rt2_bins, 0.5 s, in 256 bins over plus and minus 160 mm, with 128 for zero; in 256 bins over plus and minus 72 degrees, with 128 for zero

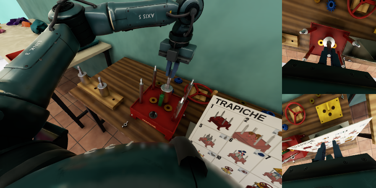R 335 -342 345, 23 -8 -97, -34 -94 0, 24. L 476 28 276, 0 0 -100, -26 -97 0, 12. Base. Head 20 47. Camera 105 27 533, 64 23 -74, 33 -94 0

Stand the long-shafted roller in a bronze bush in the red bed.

0 128 128 128 128 128 128 200 127 126 118 128 128 129 254 128 128 128 128 128
